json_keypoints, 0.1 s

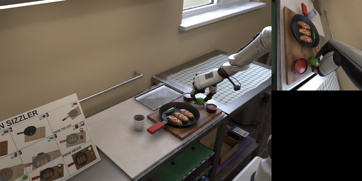R 579 -280 72, 24 -25 -94, 71 71 0, 20, tips 21 39 176, 22 96 178, 9 64 89, -15 61 79, -31 59 72. Base. Camera -54 759 798, 64 -58 -50, -67 -75 0
{"arm": {"points": [550.0, -249.9, 184.7, 564.6, -293.6, 72.1, 592.9, -265.4, 71.9], "thumb": [21.2, 38.6, 176.5], "index": [21.6, 95.9, 177.9], "middle": [9.3, 63.7, 89.2], "ring": [-14.6, 61.1, 79.4], "little": [-31.1, 59.2, 72.2]}, "base": [0.0, 0.0, 0.000]}

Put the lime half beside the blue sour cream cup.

{"arm": {"points": [550.8, -247.3, 180.4, 569.4, -284.8, 67.2, 587.0, -267.3, 67.0], "thumb": [22.2, 48.5, 174.3], "index": [22.9, 86.5, 175.8], "middle": [9.4, 63.4, 89.1], "ring": [-14.5, 60.8, 79.4], "little": [-30.2, 58.7, 72.7]}, "base": [-0.1, -0.2, 0.000]}
